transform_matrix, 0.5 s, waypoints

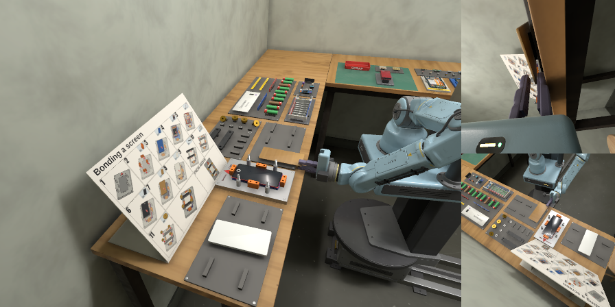R 473 250 6, 97 -25 -5, -5 2 -100, 13. Base. Camera 583 1011 619, 15 -79 -60, -99 -17 -3
matrix: -0.253 -0.051 0.966 0.473 -0.967 0.021 -0.253 0.250 -0.008 -0.998 -0.055 0.006; gripper: 0.013
base: 0.000 0.000 0.000

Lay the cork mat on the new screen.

matrix: -0.254 -0.058 0.965 0.480 -0.967 0.018 -0.254 0.249 -0.003 -0.998 -0.061 0.013; gripper: 0.000
base: 0.000 0.000 -0.001
